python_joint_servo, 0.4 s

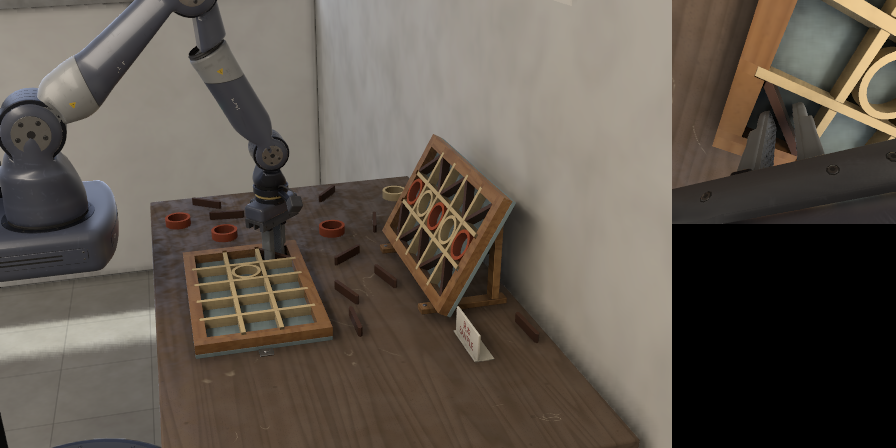R joints -4 58 95 1 27 52, 477 31 24, 0 1 -100, -75 -66 0, 20. Torso joints 587. Base. Camera 283 -1470 755, 19 89 -41, 98 -22 -2
arm.servo_j([-0.069, 1.010, 1.663, 0.014, 0.468, 0.907])
arm.gripper.move(0.020)
torso.move(0.587)
base.move(0.000, 0.000, 0.000)

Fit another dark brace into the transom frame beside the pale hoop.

arm.servo_j([-0.077, 0.964, 1.683, 0.002, 0.487, 0.925])
arm.gripper.move(0.023)
